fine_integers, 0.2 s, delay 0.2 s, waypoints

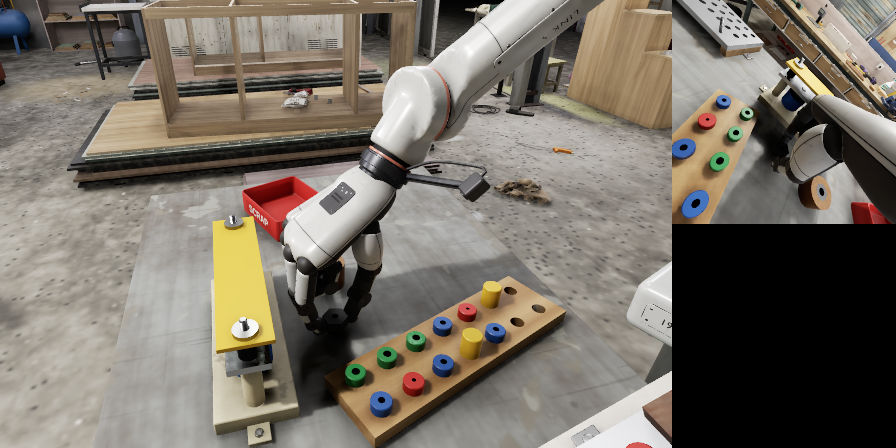R 572 -304 875, 0 -1 -100, 99 -12 0, 11, tips 22 43 176, 22 89 178, 9 62 100, -14 57 89, -30 57 80. Base. Camera 815 68 1284, -48 -71 -52, -83 56 -1
57155,-30375,87508,23460,20848,-115,1068,2161,4336,17607,2220,8880,17797,904,6190,9966,-1373,5704,8900,-2980,5677,8009,0,0,0

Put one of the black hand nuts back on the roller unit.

57138,-30435,89375,23538,20753,24,0,2261,5634,17337,2388,7619,17520,909,6197,9409,-1366,5806,8345,-2965,5725,7560,-24,-26,0
